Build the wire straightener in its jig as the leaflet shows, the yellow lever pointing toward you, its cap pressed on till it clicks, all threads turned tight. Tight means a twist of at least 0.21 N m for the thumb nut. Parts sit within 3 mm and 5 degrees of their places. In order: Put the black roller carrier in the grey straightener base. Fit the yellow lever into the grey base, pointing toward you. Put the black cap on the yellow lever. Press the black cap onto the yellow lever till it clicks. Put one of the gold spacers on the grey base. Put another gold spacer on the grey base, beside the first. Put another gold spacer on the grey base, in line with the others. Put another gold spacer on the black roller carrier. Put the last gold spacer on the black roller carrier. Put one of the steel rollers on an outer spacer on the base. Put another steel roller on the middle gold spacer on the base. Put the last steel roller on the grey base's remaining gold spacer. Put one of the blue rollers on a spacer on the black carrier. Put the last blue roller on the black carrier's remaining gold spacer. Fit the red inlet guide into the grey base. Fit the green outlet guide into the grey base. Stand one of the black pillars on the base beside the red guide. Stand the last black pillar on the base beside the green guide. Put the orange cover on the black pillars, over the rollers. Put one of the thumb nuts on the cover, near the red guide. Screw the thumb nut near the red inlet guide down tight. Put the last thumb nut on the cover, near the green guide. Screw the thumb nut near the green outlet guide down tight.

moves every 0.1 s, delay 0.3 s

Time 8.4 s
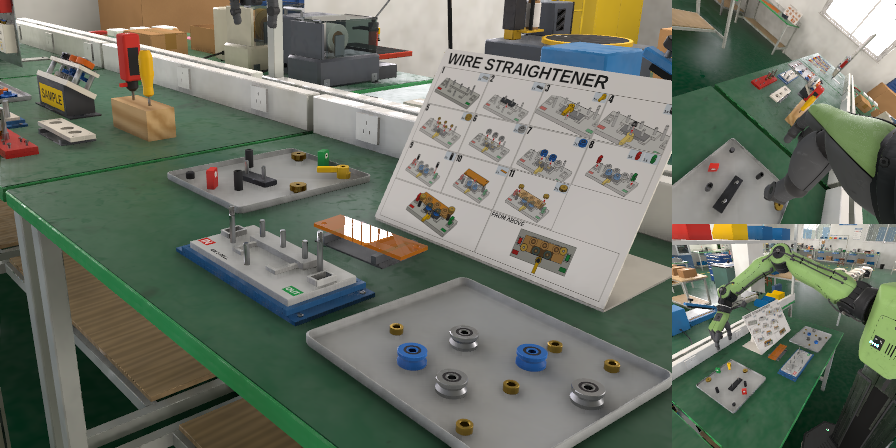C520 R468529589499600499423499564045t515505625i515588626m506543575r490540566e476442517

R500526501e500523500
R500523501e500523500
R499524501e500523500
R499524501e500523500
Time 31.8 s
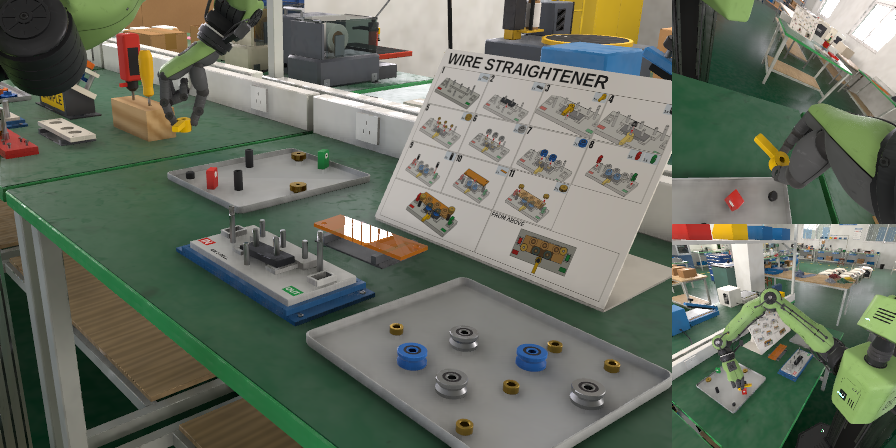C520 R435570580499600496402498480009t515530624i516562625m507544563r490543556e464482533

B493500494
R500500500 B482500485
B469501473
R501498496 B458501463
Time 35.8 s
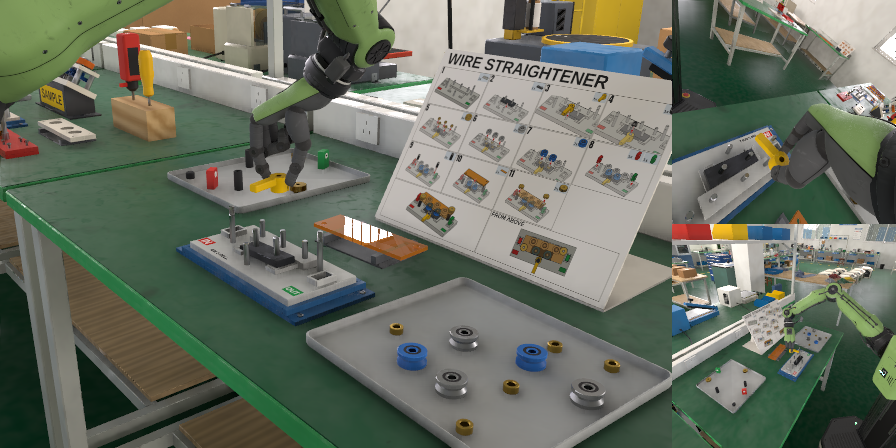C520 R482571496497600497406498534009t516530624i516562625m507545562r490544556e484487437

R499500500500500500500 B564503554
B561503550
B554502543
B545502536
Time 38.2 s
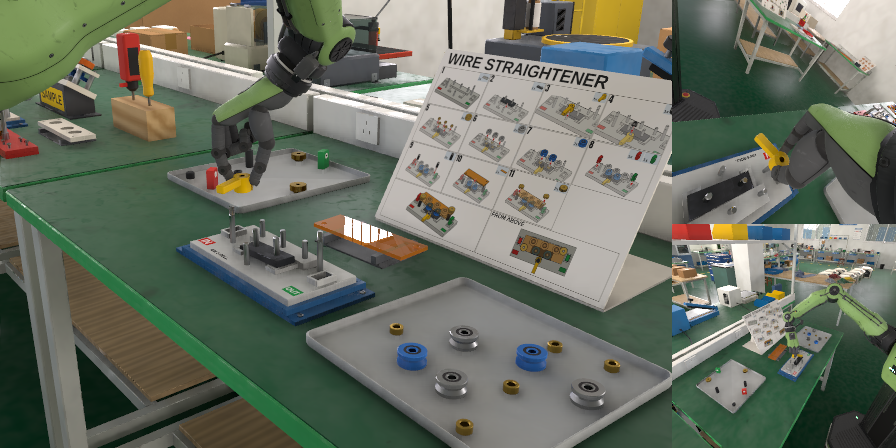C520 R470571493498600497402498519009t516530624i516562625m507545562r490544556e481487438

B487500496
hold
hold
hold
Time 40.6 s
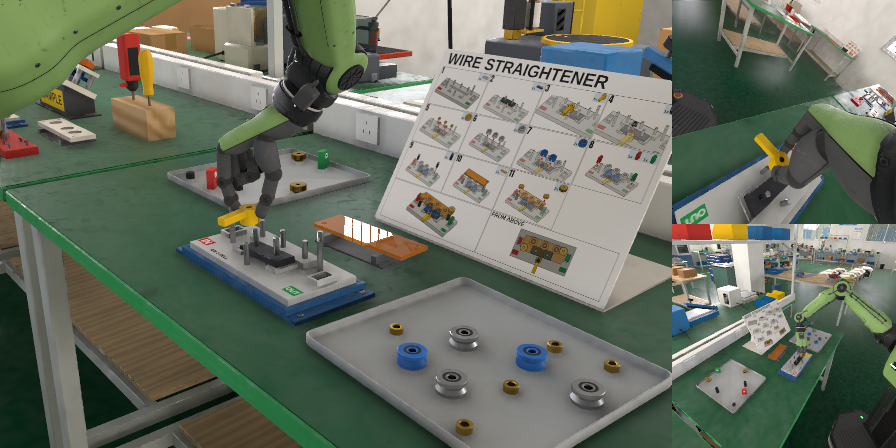C520 R473577479498600496406500533009t516530624i516562625m507545562r490544556e486485420

hold
hold
R499504499501502500500
R499509500502503500500t500516495
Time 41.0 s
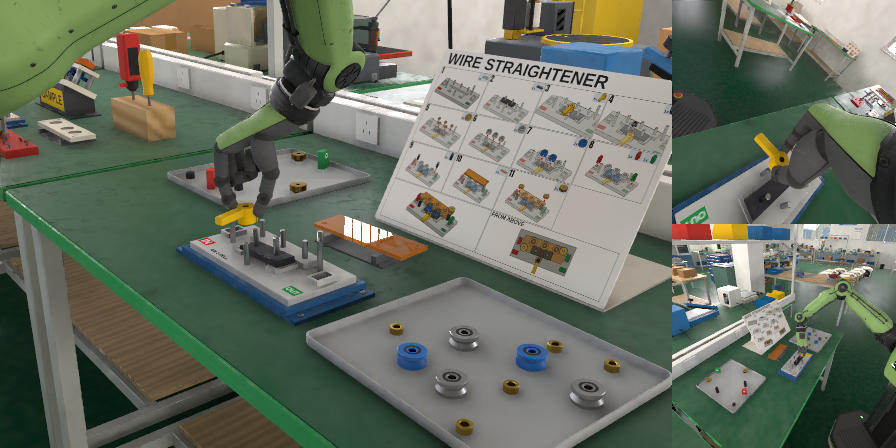C520 R473576479499600497405500532009t516530624i516562625m507545562r490544556e486485420

R500511501502505500500
R500509501500507500500
R499506501499506500500
R499503501499504500500
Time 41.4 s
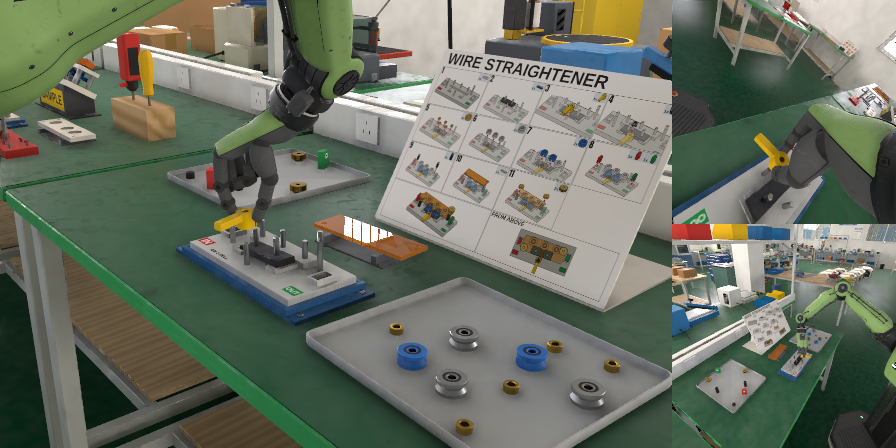C520 R472578479498600498406499535009t515530624i516562625m507545562r490544556e487486419

hold
R500500501500501500500
R500500500
hold
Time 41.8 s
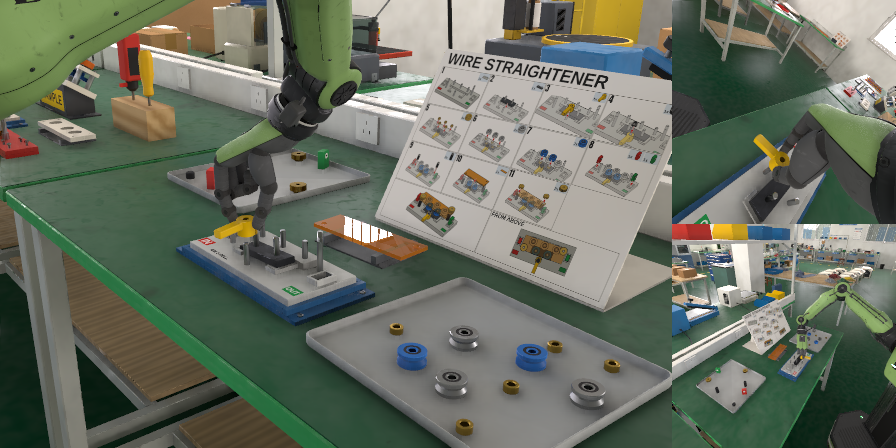C520 R472581479498600498409500542009t514530624i516562625m507545562r490544556e488488419

R500500500t503516495
R500502501500502500500
R500504501500503500500
R500505500500503500500
R500505500500503500500
R499505500500503500500
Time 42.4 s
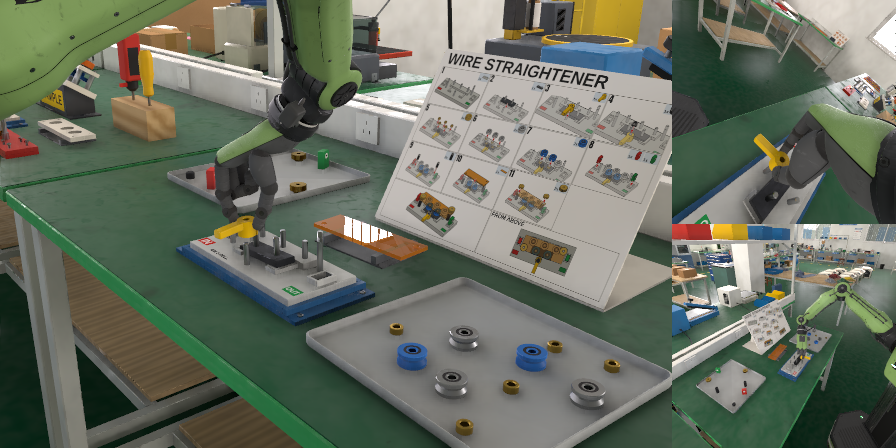C520 R472581480499600498410500544009t515530624i516562625m507545562r490544556e488488418

R499505500500503500500
R500506500500503499500
R500506500500503500500
R500506500501504500500
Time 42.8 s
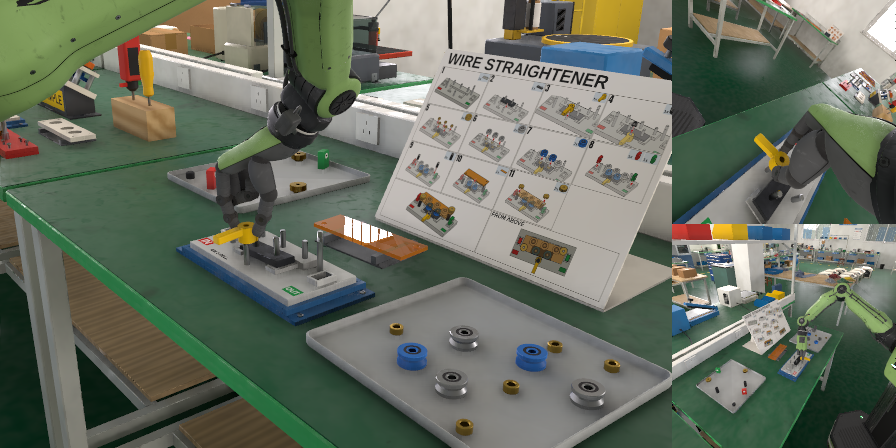C520 R472583480498600498412500548009t515530624i516562625m507545562r490544556e489489418

R500506500501504500500
R500506500500503499500
R499506500500503499500
R500506500500503499500
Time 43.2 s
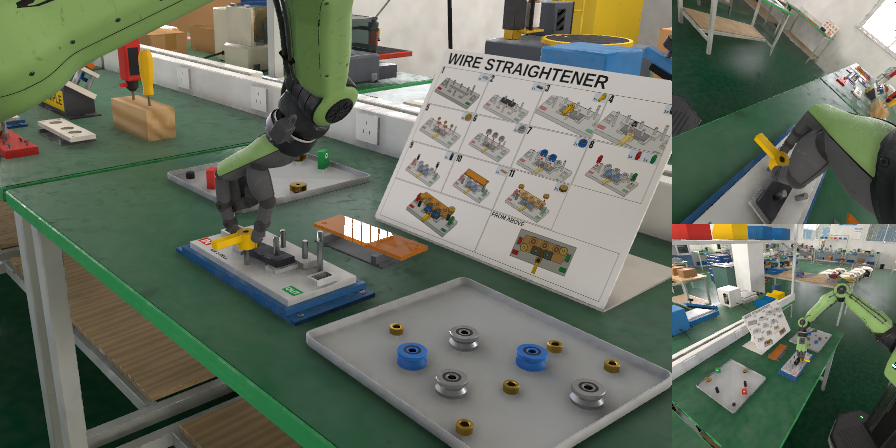C520 R472586480499600498415500552009t515530624i516562625m507545562r490544556e490490417

R500505500500504500500
R500505500500504500500
R500505500500504500500
R500506500500504500500
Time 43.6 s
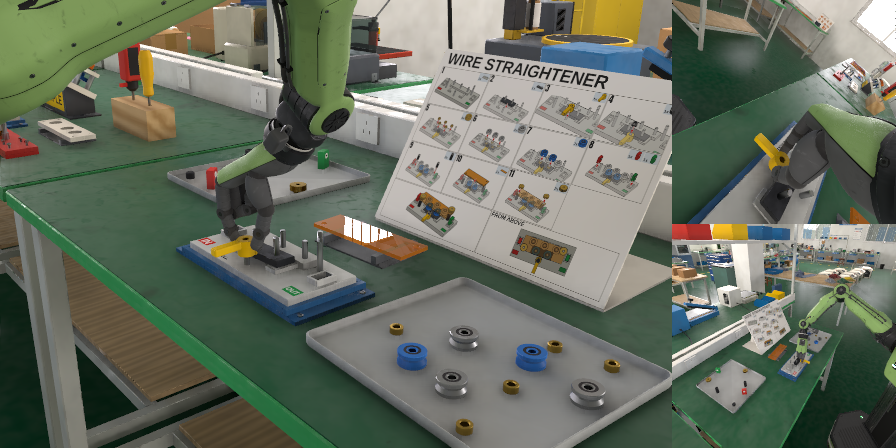C520 R472588480499600499417500555009t515530624i516562625m507545562r490544556e490491417

R500505500500504500500
R500503500
hold
R500501500
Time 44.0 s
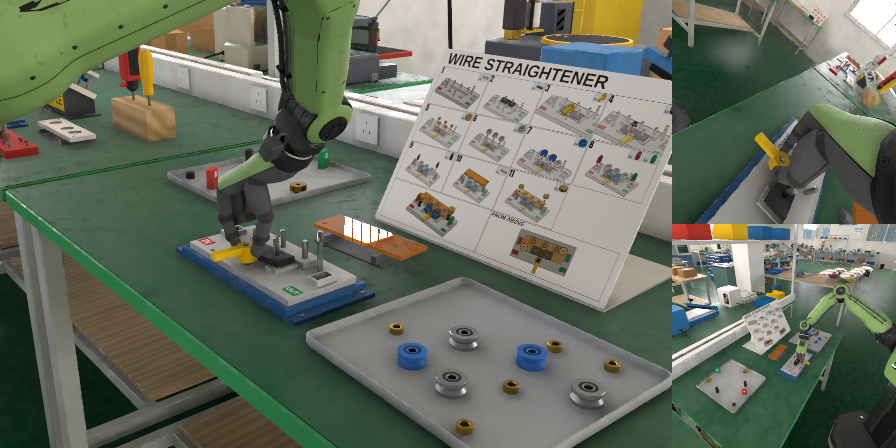C520 R472590480499600498420500560009t515530624i516562625m507545562r490544556e491492417

hold
Rt502512497i502487496
R500499500t501504499i501496499
Rt500499500i500501500
R500499501t500498500i500502500
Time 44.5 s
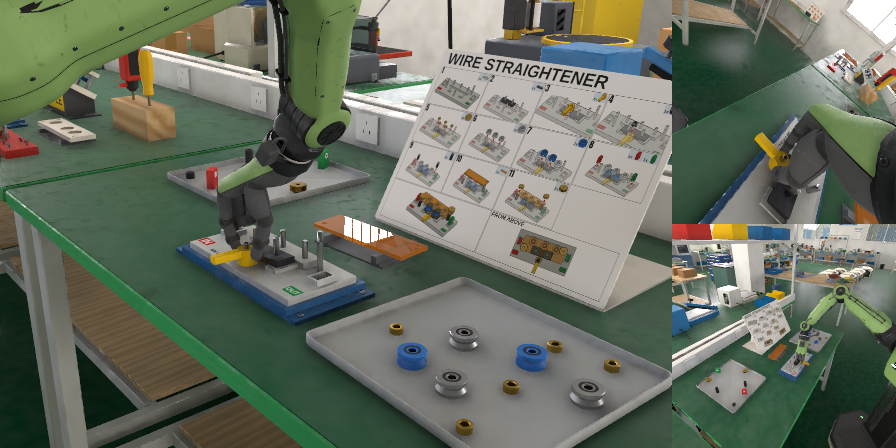C520 R472591480500600499422501562009t515530624i515563625m507545562r490544556e491492416

Rt500497500i500503500
Rt500496500i500503500
Rt500496500i500504500m500499505r500498504
Rt500498500m500498507r500497506
R500499500m500499508r500497507
R500496500m500500506r500499505e500496500
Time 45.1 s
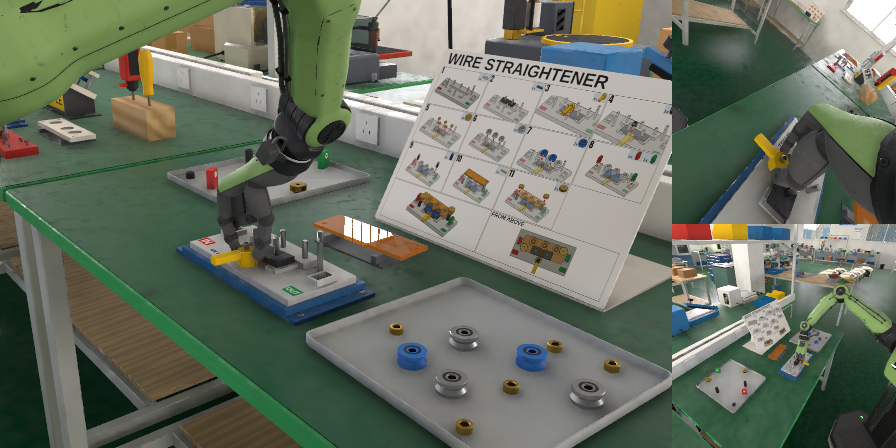C520 R472591480500600499422501562015t515526624i516567626m507545562r490544556e491492416

R500491500m500500502r500500504e500491500
R500486500m499500502e500485500
R500481500m499500502e500482500
R500477500e500479499
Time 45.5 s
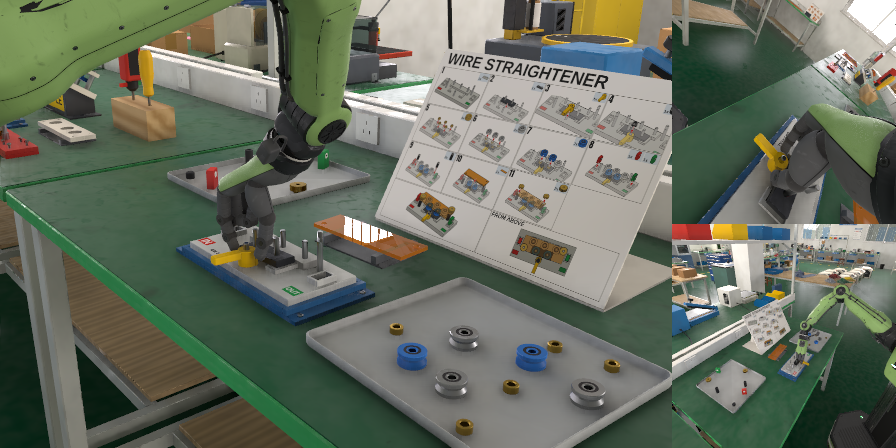C520 R472591480499600499422500562017t515524624i516569626m507544570r490540563e491492416

R499473499i499500500e500476499
R499473499e500476499
R500475499e500477500
R500475499e500477500
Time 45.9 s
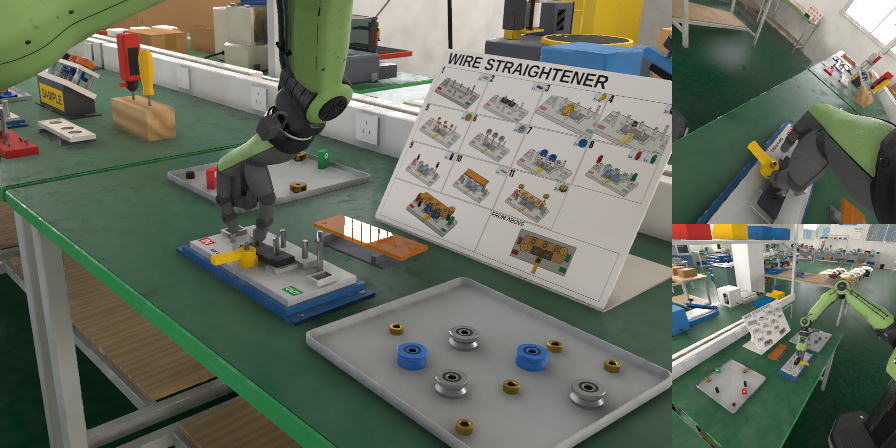C520 R472583480499600499422500562018t515524624i516570626m506544573r490540566e491484416

R500476499e500477500
R500477499e500477500
R500476499e500477500
R500475499e500477500
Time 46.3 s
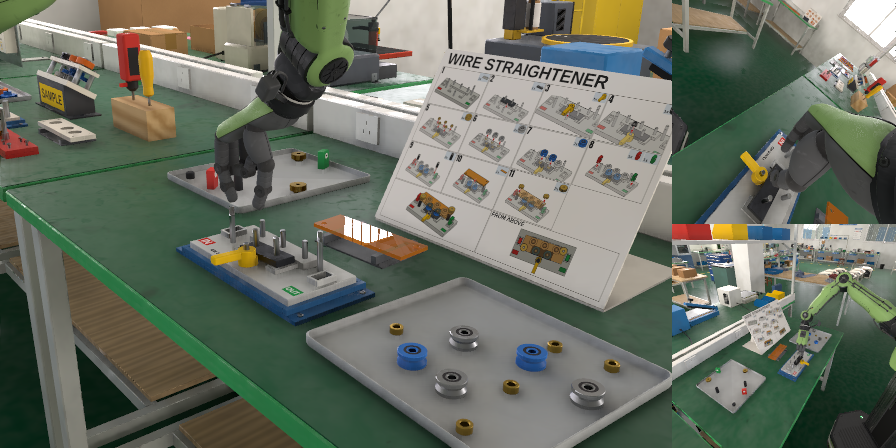C520 R472572480499600498422500562018t515524624i515570626m506544574r490540566e491474416

R500475499e500477500
R500476499e500477500
R500476499e500477500
R500476499e500477500
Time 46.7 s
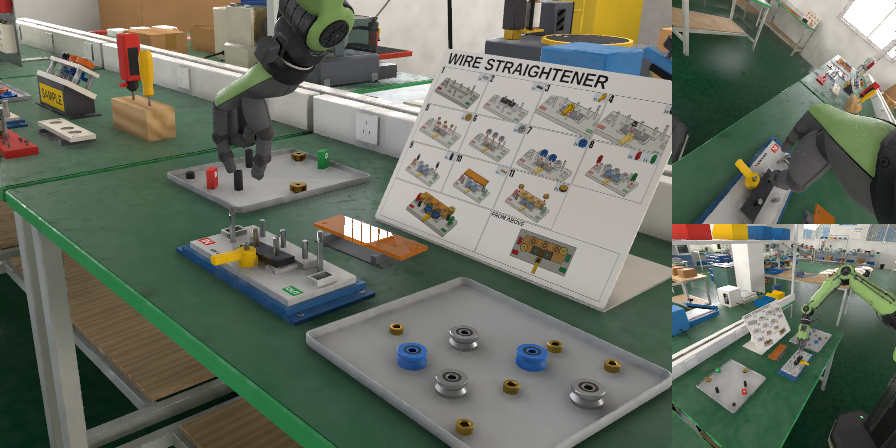C520 R472562480499600498422500562018t515524624i515570626m506544574r490540566e491464416

R500477499e500477500
R500476499e500477500
R500475499e500477500
R500475499e500477500
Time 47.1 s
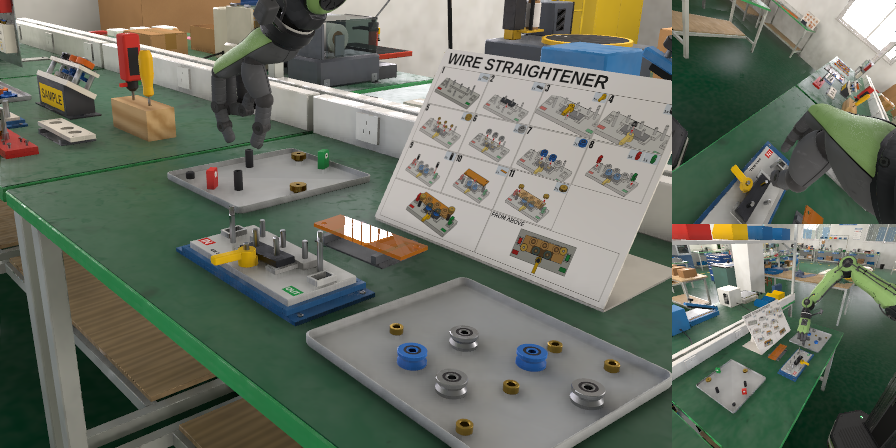C520 R472552480499600498422500562018t515524624i515570626m506544574r490540566e491454416

R500477499e500477500
R499477499e500477500
R499476499e500477500
R500476499e500477500
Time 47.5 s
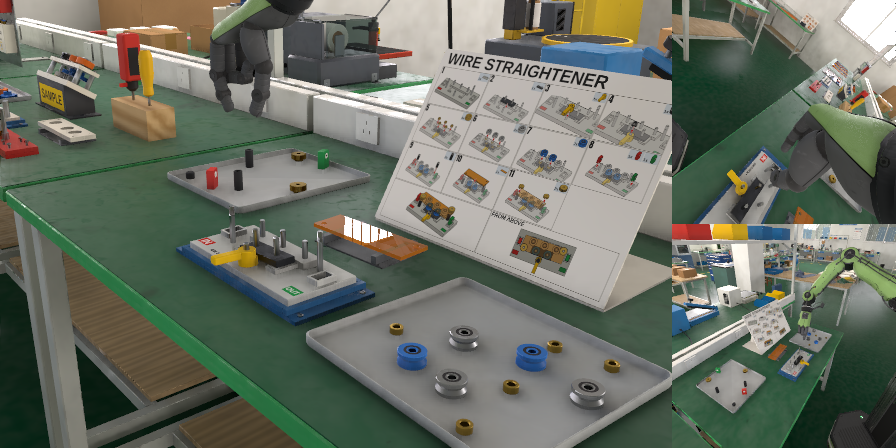C520 R472543480499600498422500562018t515524624i515570626m506544574r490540566e491444416

R500479499e500478500
R500484499e500481501
R500490499e500487501
R500495500
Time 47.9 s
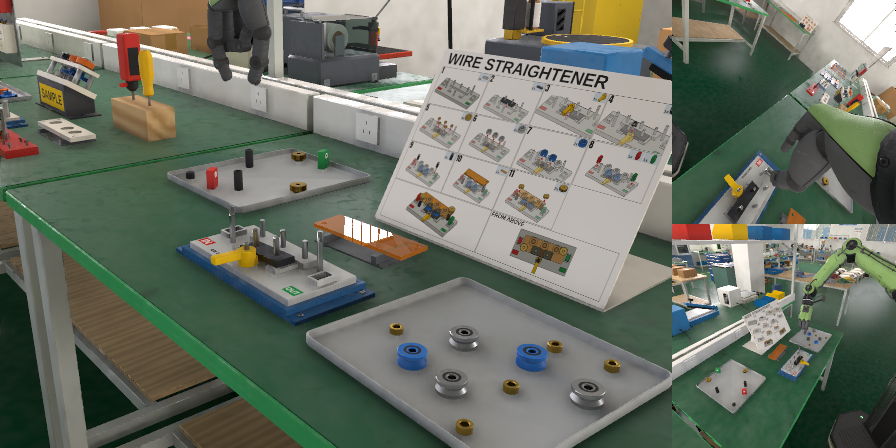C520 R472532480499600499422500562018t515524624i515570626m506544574r490540566e491434416

hold
hold
hold
hold
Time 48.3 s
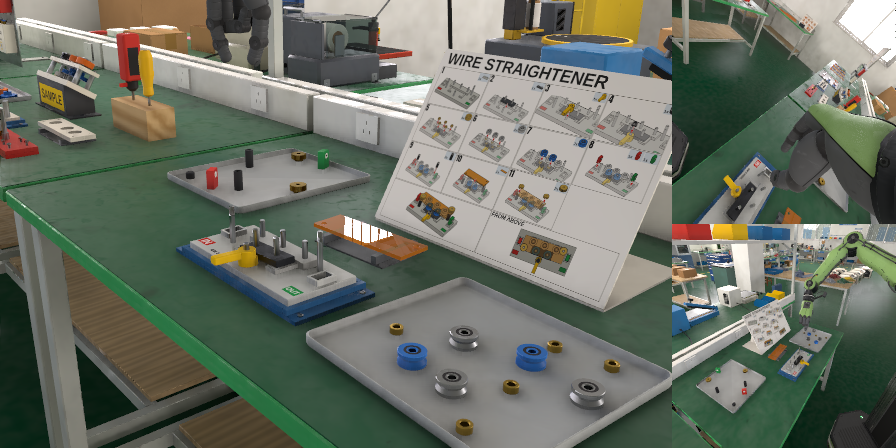C520 R472528480499600499422501562018t515524624i515570626m506544574r490540566e491429416

R499493502501502501500
R498490505501505502500
R496498506501509499500
R493510506500513496500
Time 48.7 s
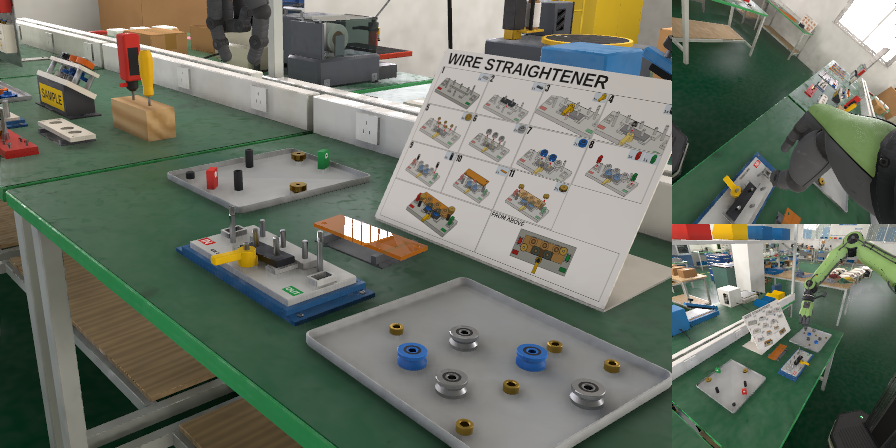C520 R472527480499600499422500562018t515524624i515570626m506544574r490540566e491429416

R492518503500516495500
R494520500499517497500
R497522496499517498500
R499522492500517498500
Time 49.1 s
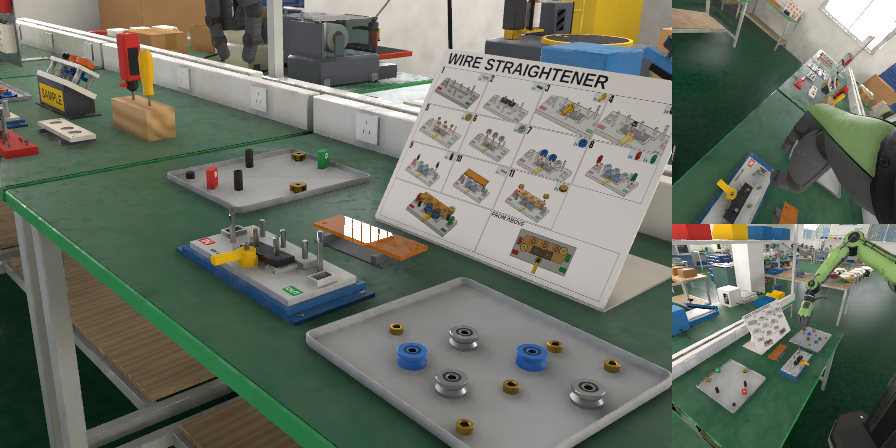C520 R471528482501600499432501573018t515524624i515570626m506544574r490540566e491428416

R498523483506514501500
R497522474512510503500
R496520472515507503500
R496516476516507502500
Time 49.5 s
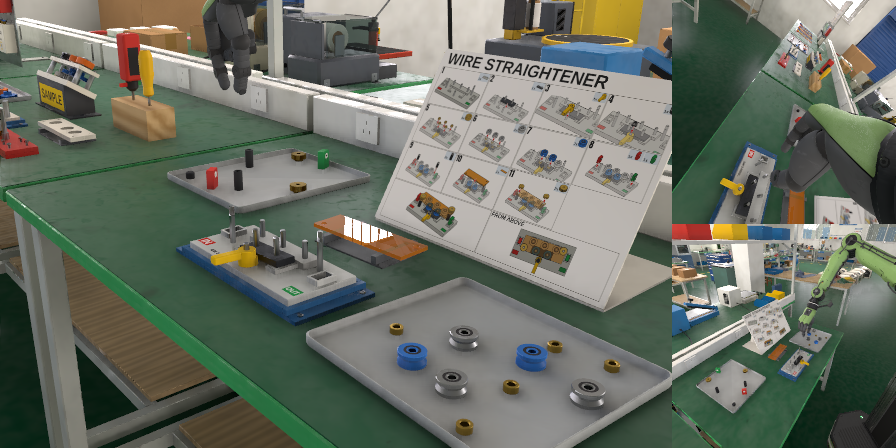C520 R470536481504600498450504586018t515524624i515570626m506544574r490540566e491430418

R496513483515508501500
R496511490514509500500
R497509494513511499500
R499508498513512498500
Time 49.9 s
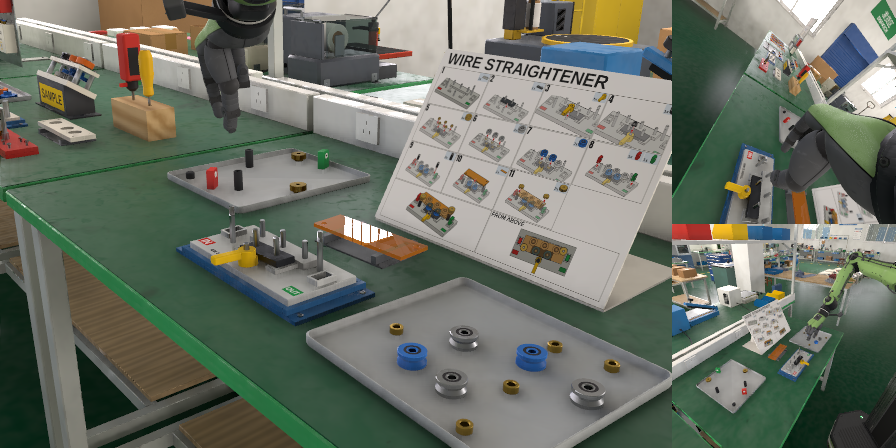C520 R468545471501599517461485591018t515524624i515570626m506544574r490540566e502451394

R502507501511513497500
R503507505509514496500
R502508509508516496500
R501509514506517497500
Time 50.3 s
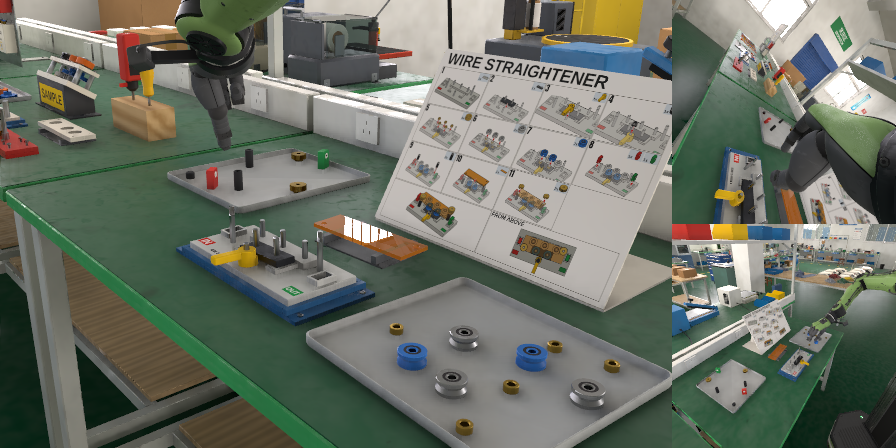C520 R467549469509593537477466591018t515524624i515570626m506544574r490540566e500479371

R497511519503517498500
R493514526499517499500
R484515534495514500500
R476513540492510503500
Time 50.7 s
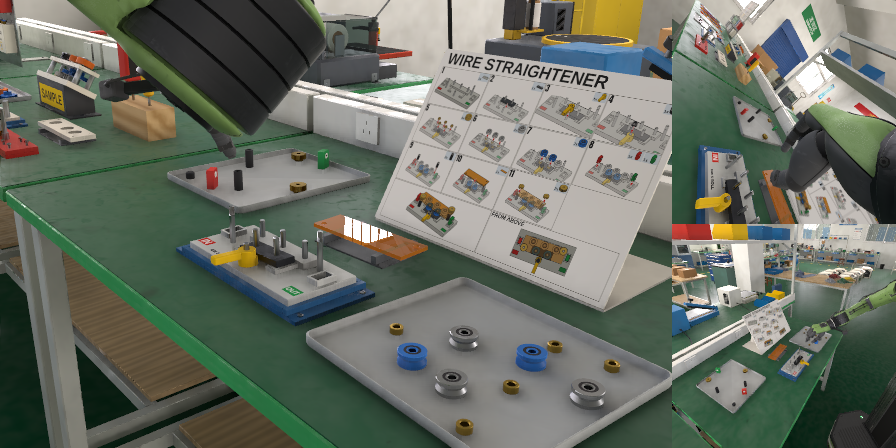C520 R469552473522588542496458591018t515524624i515570626m506544574r490540566e483510360

R469509543489505505500
R465507543488500505500
R463504542487496505500
R463502540486493505500
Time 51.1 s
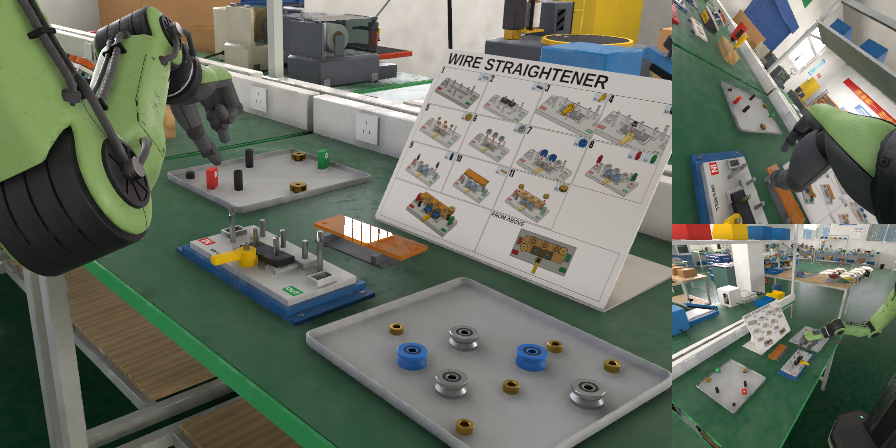C520 R462558487527591530514465593018t515524624i515570626m506544574r490540566e453539375

R466501538486491504500
R472502537486491503500
R484508539488495503500
R497516541490500504500
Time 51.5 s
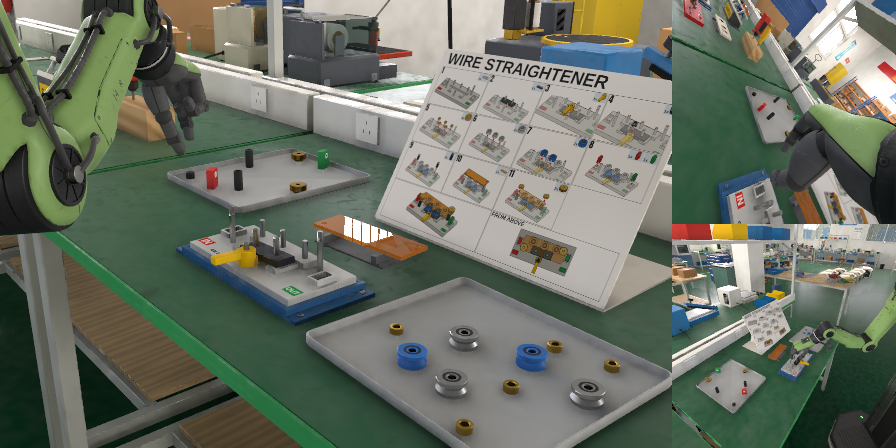C520 R447560504519597513509485598018t515524624i515570626m506544574r490540566e433544404

R507527539495506505500
R511535535501511507500
R510539528504513508500
R507538522504512507500
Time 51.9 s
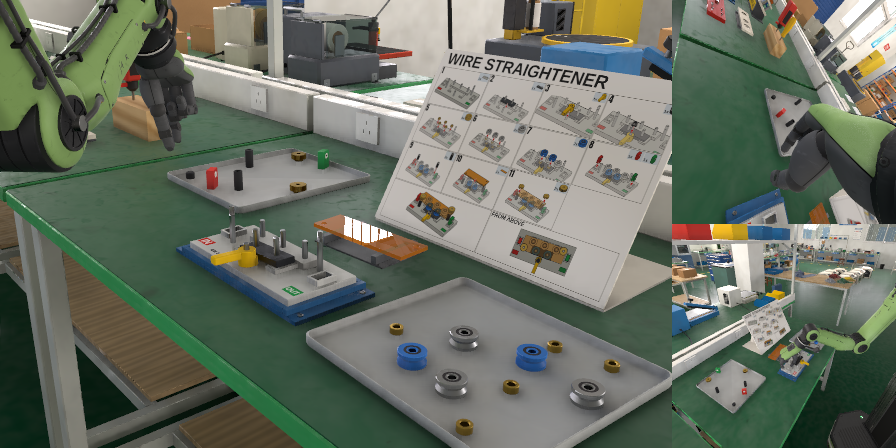C520 R443565521513599497504502600018t515524624i515570626m506544574r490540566e428537426

R505532513503509505500
R503524506502506503500
R502514501
hold
